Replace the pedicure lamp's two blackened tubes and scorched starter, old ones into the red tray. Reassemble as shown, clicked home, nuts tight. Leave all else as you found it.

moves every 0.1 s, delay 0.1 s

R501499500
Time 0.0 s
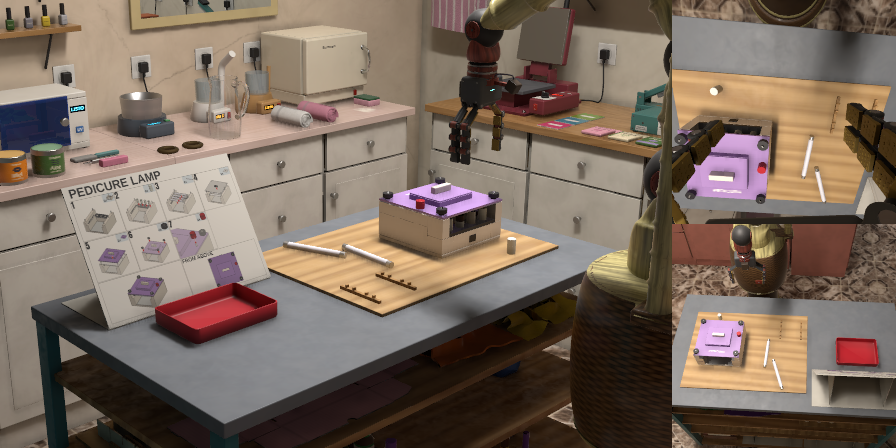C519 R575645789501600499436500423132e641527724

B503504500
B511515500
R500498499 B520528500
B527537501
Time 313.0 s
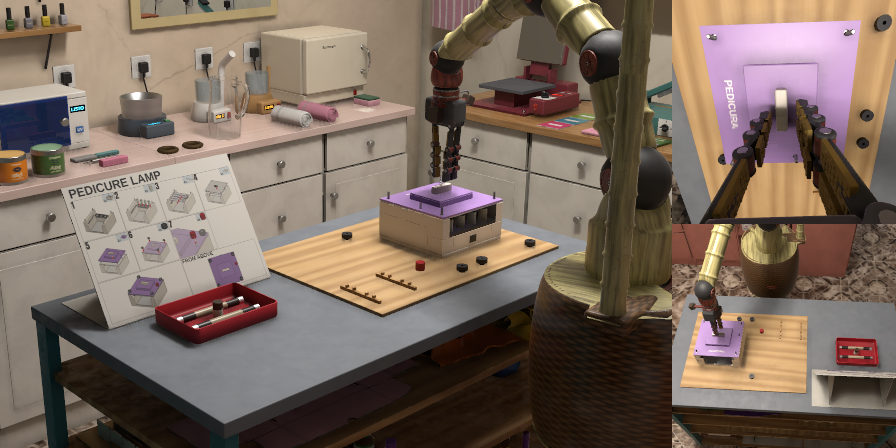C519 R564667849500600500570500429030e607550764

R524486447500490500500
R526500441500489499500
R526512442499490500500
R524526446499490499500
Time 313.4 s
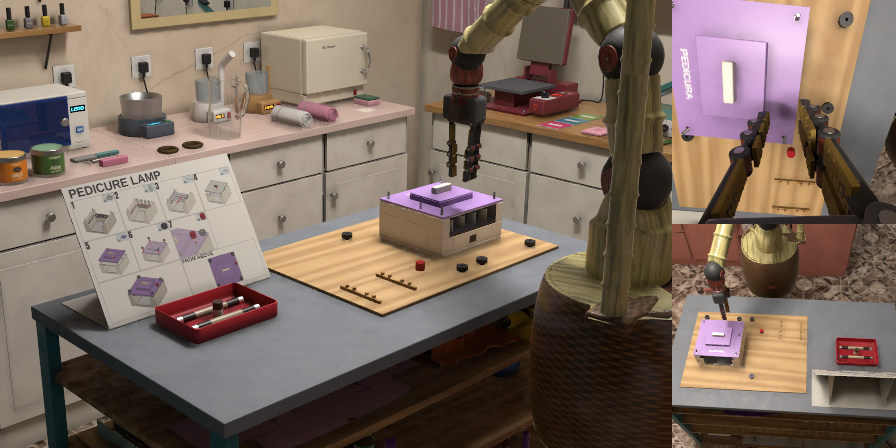C519 R573665830500600501578501438035e613541751

R522536452499490499500
R517547461499489499500
R513552471499490500500
R508553482499492500500
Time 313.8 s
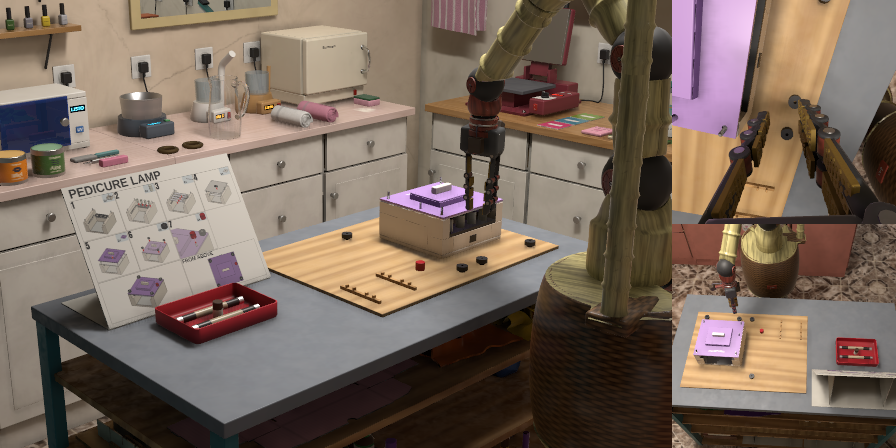C519 R581684810500600500587500452035e615540745

R504548491500495500500
R502537497500497500500
R501524498
R501510499
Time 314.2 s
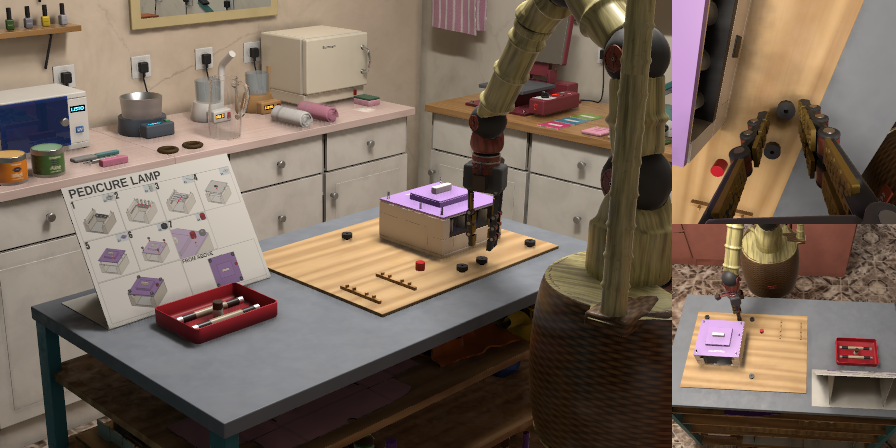C519 R582700809500600500590500456035e612546751

hold
hold
R500498499
hold
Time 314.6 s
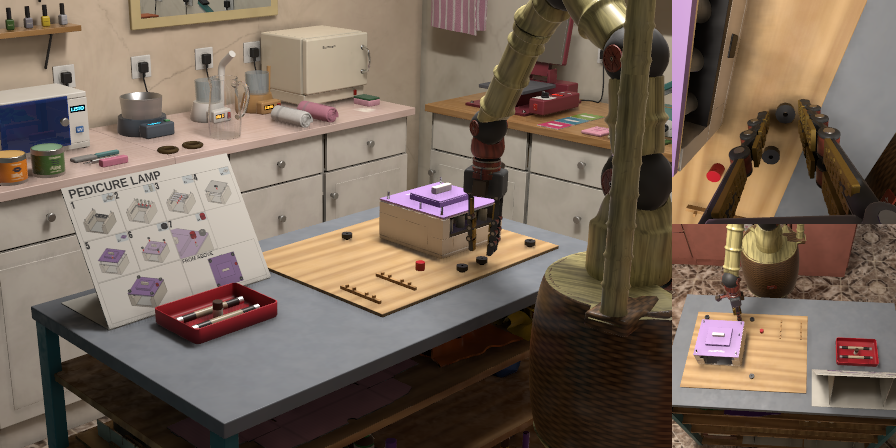C519 R582701808500600500590500456035e611548753

R500503498
R500509496
R500514495
R500515497
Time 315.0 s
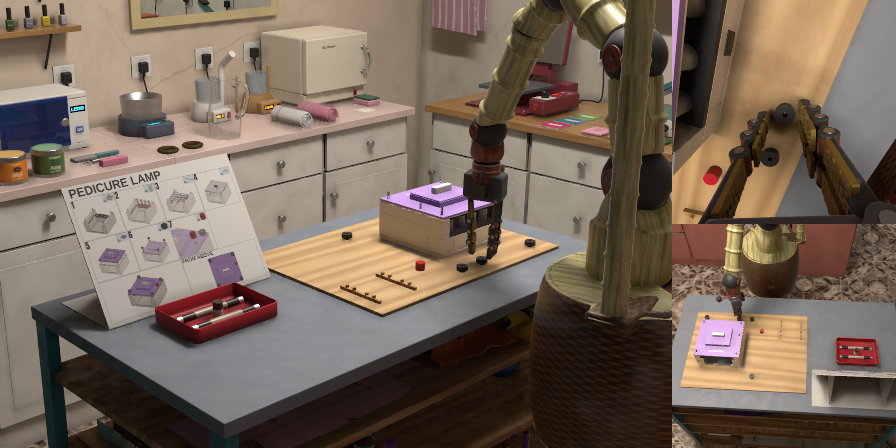C519 R582705807500600500590500456035e610550754

R501511498
R501505499
hold
hold
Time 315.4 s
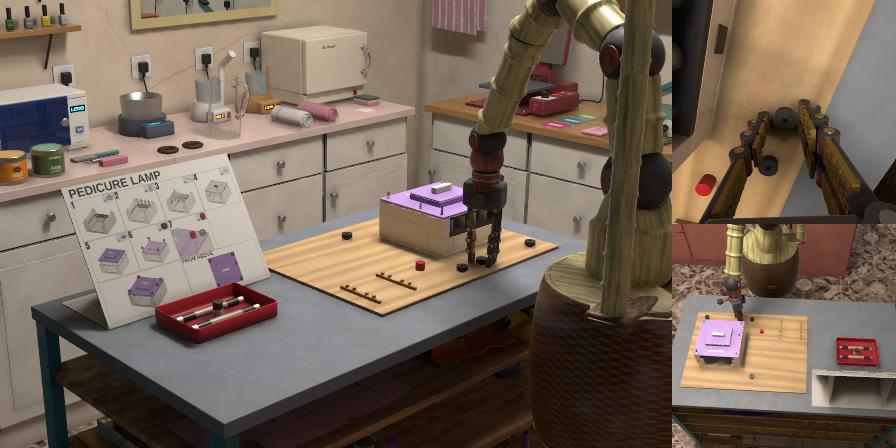C519 R582708807500600500590500456035e609551756

R501498499501500500483
hold
R500498498500500500500
hold
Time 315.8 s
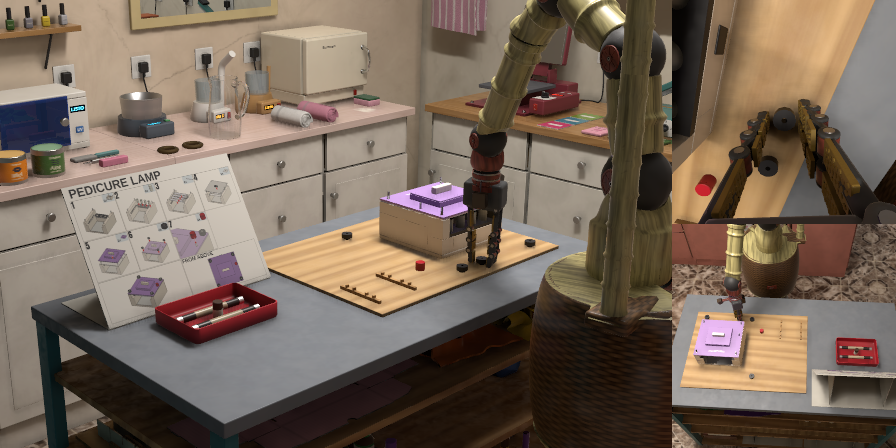C519 R582708807500600500590500456033e609551756

hold
hold
hold
R501499499
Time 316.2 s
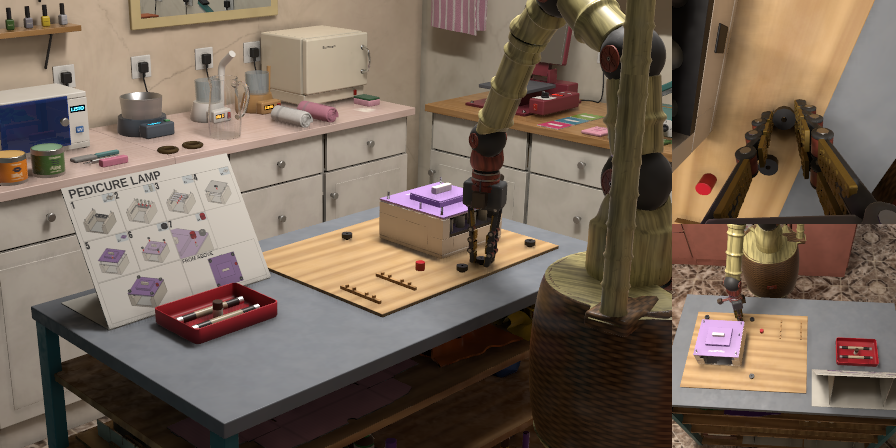C519 R582708807500600500590500456025e609551756

hold
R501499499500500500504
hold
hold
hold
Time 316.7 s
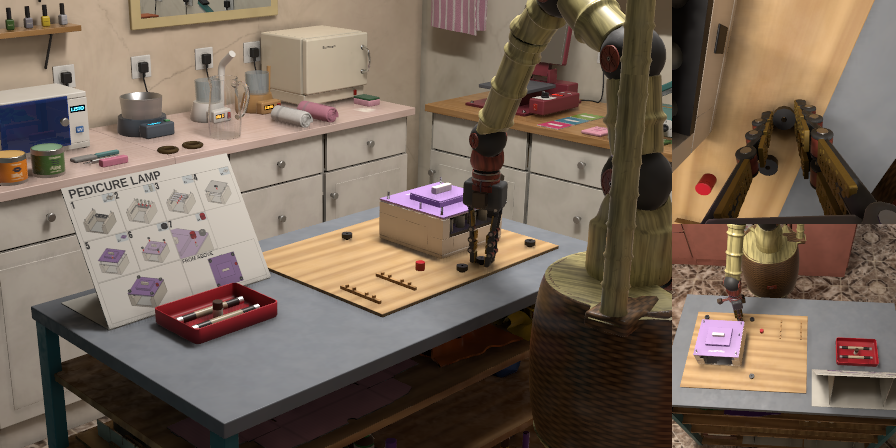C519 R582708807500600500590500456025e609551756

hold
hold
R500484499500498500500
R499467500500495500500
R495446502501489500500
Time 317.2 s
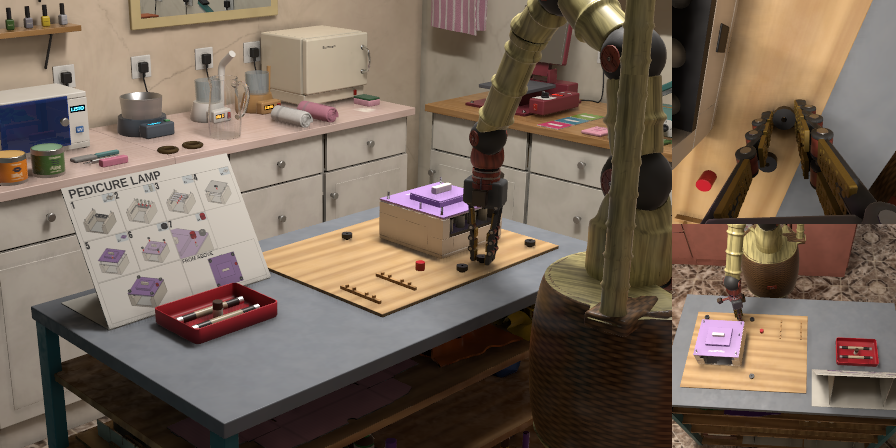C519 R582705807500600500591500458025e610550755

R490436503500484500500
R479432507500480500500
R469437512499479499500
R460453516499480499500
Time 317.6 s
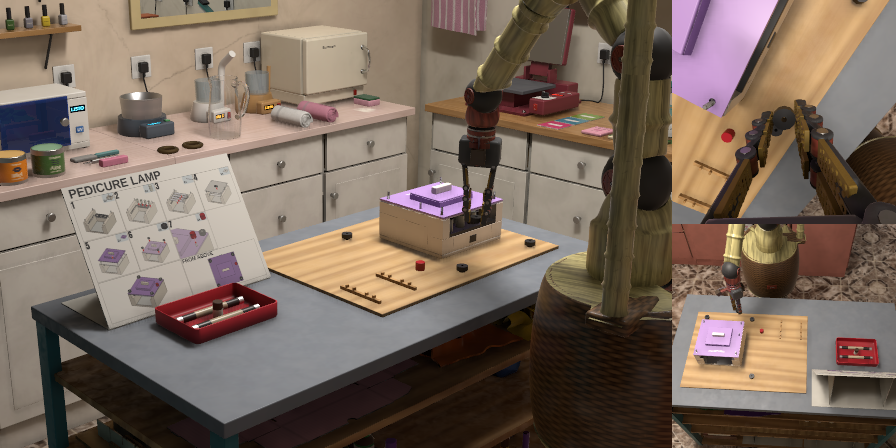C519 R577680809499600501598501479025e615540743

R456470517499483500500
R464490513500488501500
R476501509500493501500
R491504503
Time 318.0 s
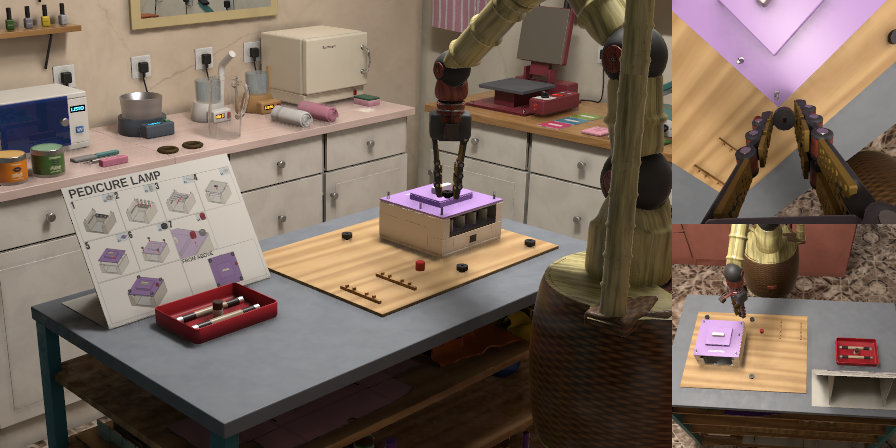C519 R560671816500600500600500501025e608540745

R498500500
hold
hold
hold
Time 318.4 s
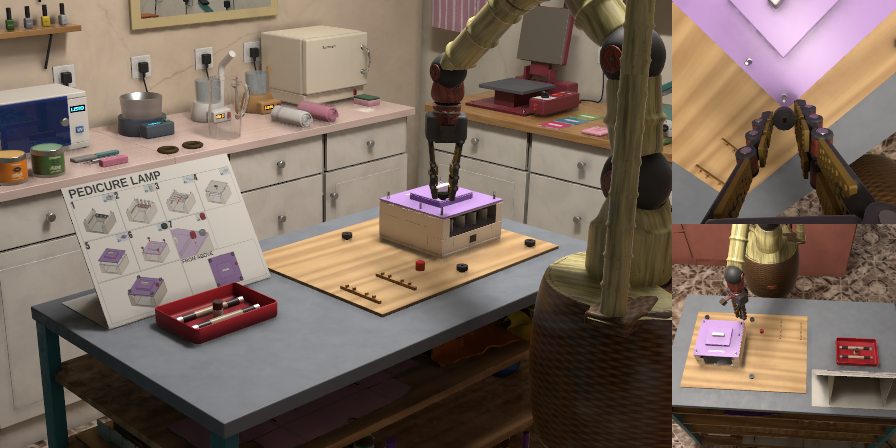C519 R560672816500600500600500501025e608540745

hold
hold
R501499500
hold
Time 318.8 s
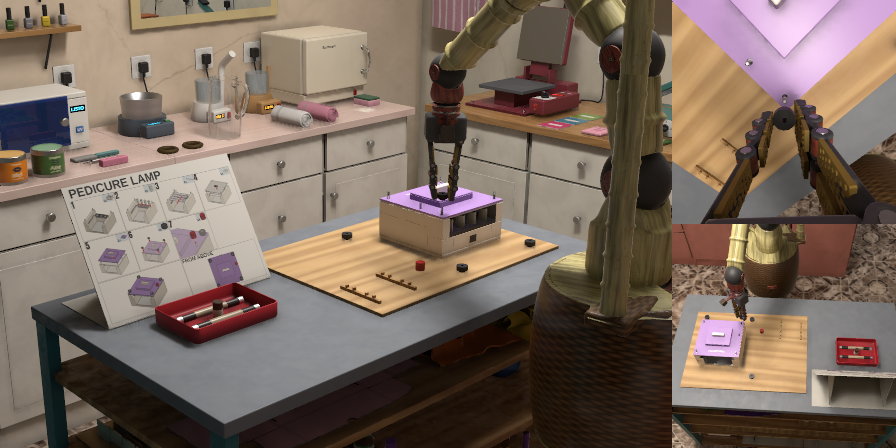C519 R559672816500600500600500501025e608541746

hold
hold
R501505504
R502511509
R502513508
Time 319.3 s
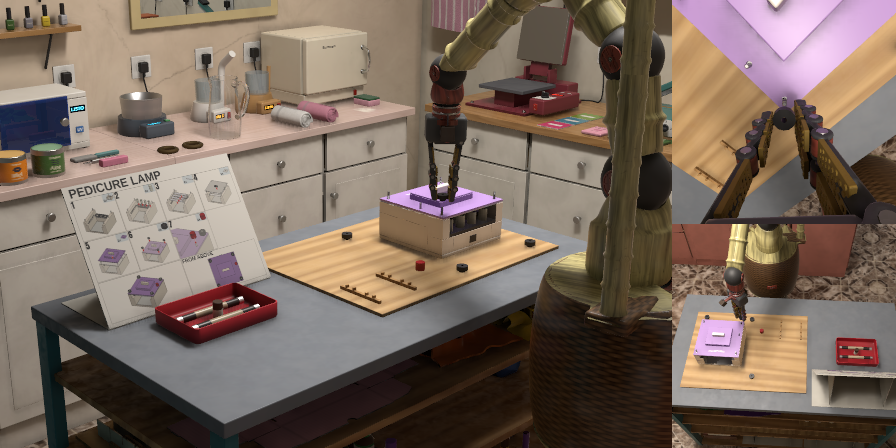C519 R560674818500600500600500502025e607542748

R501510503
R501507499501500500500
R501506497
R501505498
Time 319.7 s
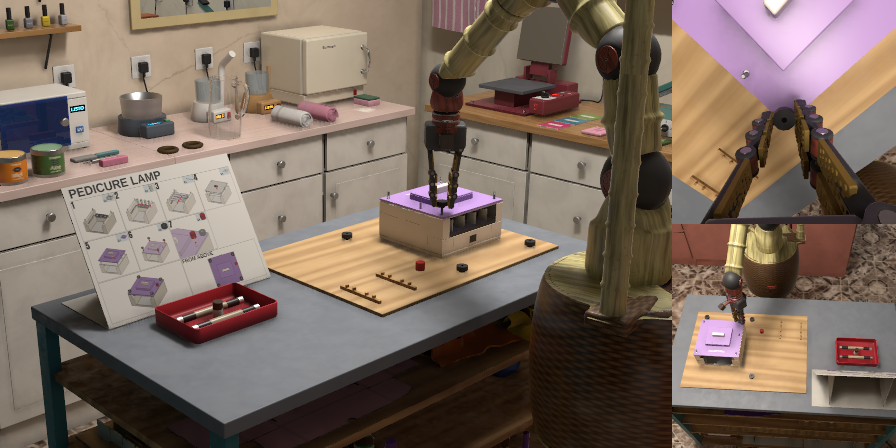C519 R560678819500600500600500502025e606543749

R501505498
hold
hold
hold
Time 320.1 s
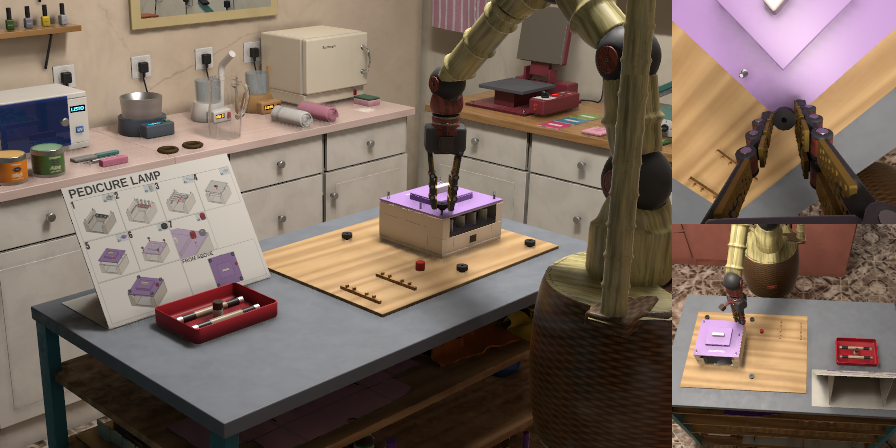C519 R560679819500600500600500502025e605544750

hold
hold
R502497498
R502497498
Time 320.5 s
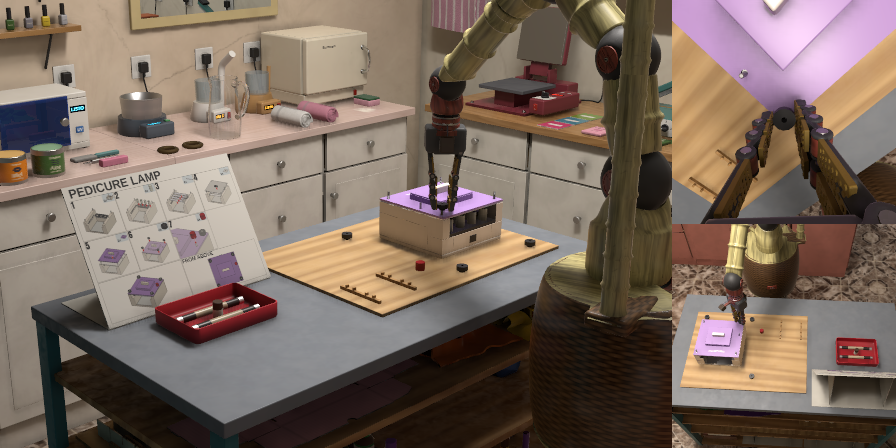C519 R560679819500600500600500502025e606544750

hold
hold
R502502498
R502506498500502500500
R502506498500512500500
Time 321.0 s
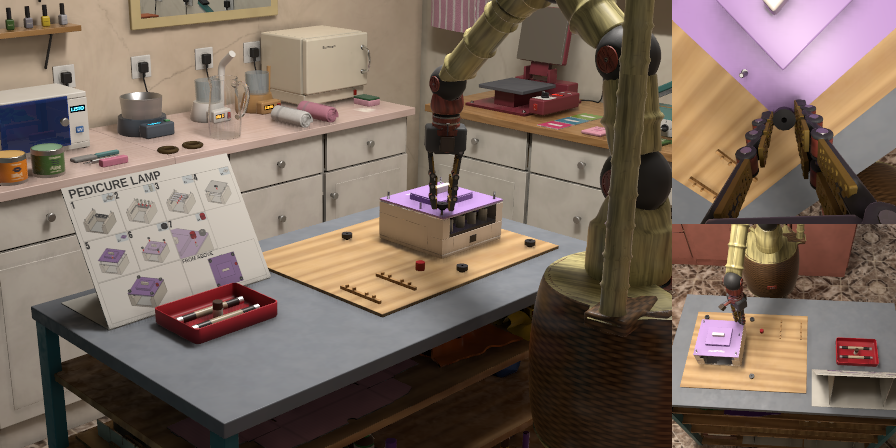C519 R560679819499600501600501502025e606544750

R502503499499525500500
R502500499499541499500
R502500499499553500500
R502500498500560500500
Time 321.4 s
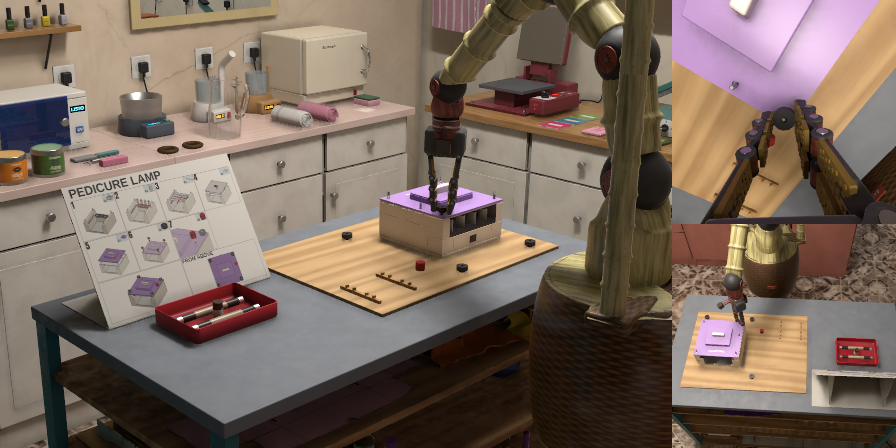C519 R560681819500600500592500461025e605545751

R502499498500562500500
R502499498499562500500
R502499498499561500500
R502499498499561500500
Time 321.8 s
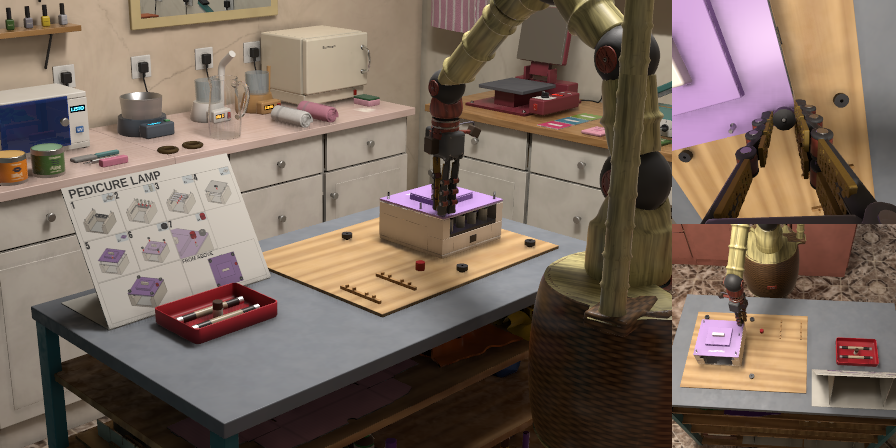C519 R559681819500600501531501405025e605545750

R502499497499562500500
R502499497499562501500
R502499497499561501500
R502499497499561500500
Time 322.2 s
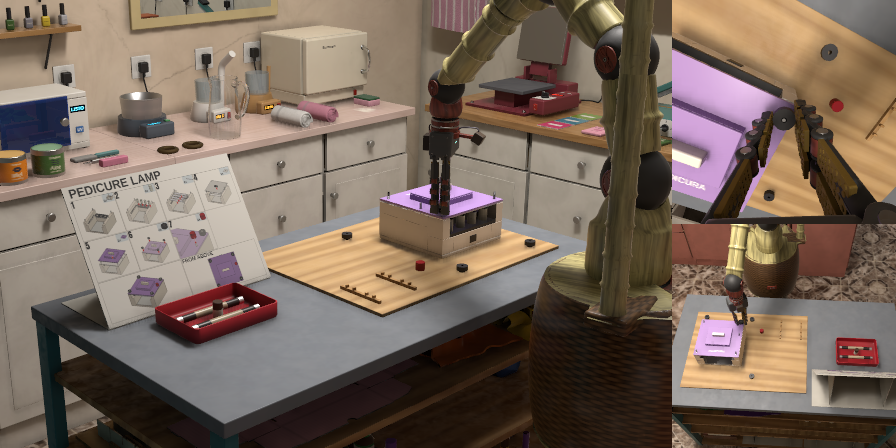C519 R559681819500600501448500415025e605545750

R502499497499562500500
R502499497499562500500
R501499497499561501500
R501500497499561501500
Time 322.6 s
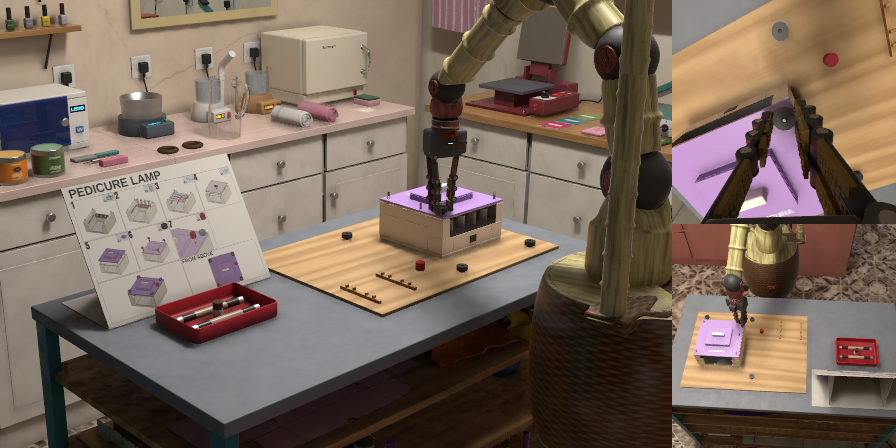C519 R560681820500600500401500484025e605545751

R501500497499562501500
R501499497499562500500
R501499497499562500500
R501499497499561501500
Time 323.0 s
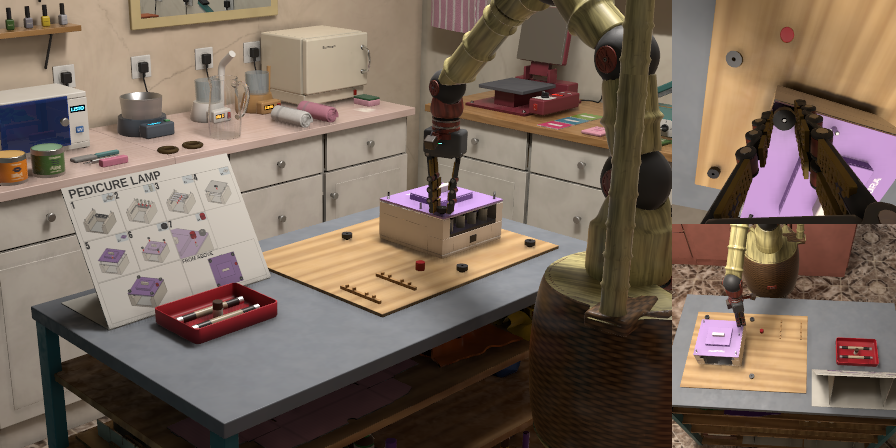C519 R560681820500600500417500555025e605545751

R501499497500561501500
R501499497500562501500
R500499498500560501500
R501499498500550501500
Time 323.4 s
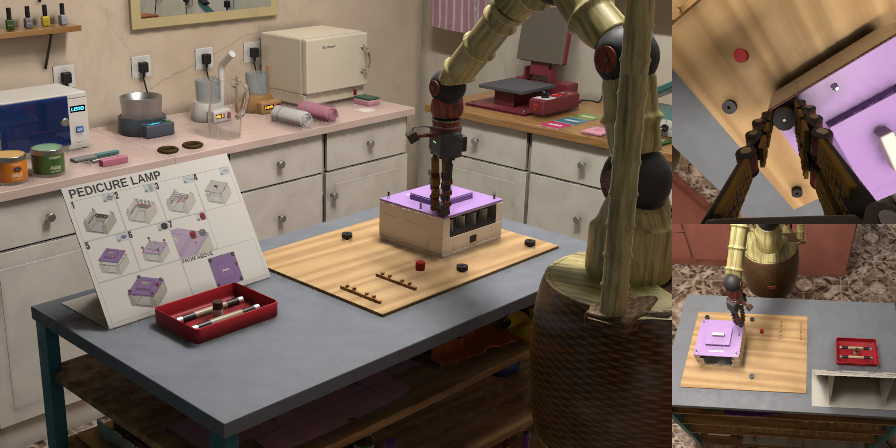C519 R560681819500600500487500599025e605545751

R501499498499536500510
R501499498499520500500
hold
R501499498500501500500
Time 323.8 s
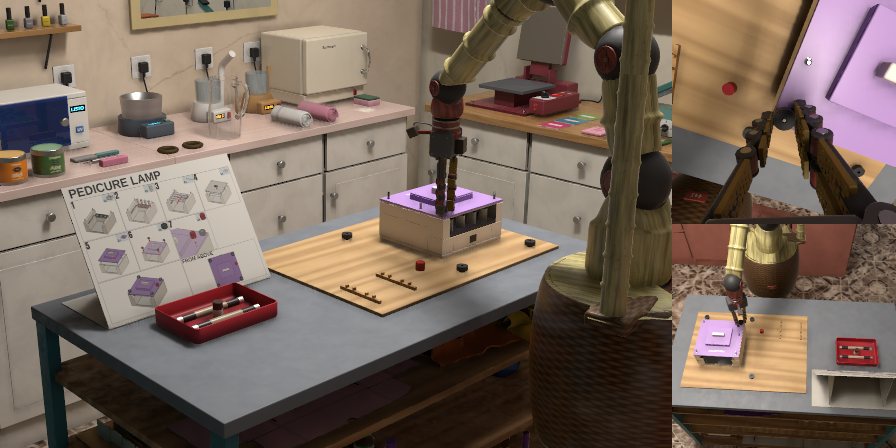C519 R560681819500600500540500592025e605545751

hold
hold
R500498500
hold
